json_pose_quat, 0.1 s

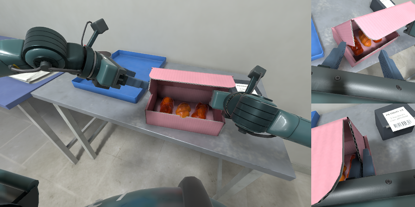R 510 -125 136, 87 -1 -50, -3 -100 -3, 2. L 428 149 216, 58 -58 -57, -67 -74 7, 69. Base. Camera 110 19 431, 72 17 -68, 23 -97 0
{"right": {"position": [0.510, -0.125, 0.136], "rotation": [0.005, -0.865, 0.019, -0.501], "gripper": 0.002}, "left": {"position": [0.428, 0.149, 0.216], "rotation": [0.194, 0.832, -0.303, 0.422], "gripper": 0.069}, "base": [0.000, 0.000, 0.000]}

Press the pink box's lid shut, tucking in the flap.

{"right": {"position": [0.510, -0.126, 0.136], "rotation": [0.002, -0.864, 0.021, -0.503], "gripper": 0.003}, "left": {"position": [0.424, 0.131, 0.242], "rotation": [0.234, 0.825, -0.358, 0.371], "gripper": 0.085}}
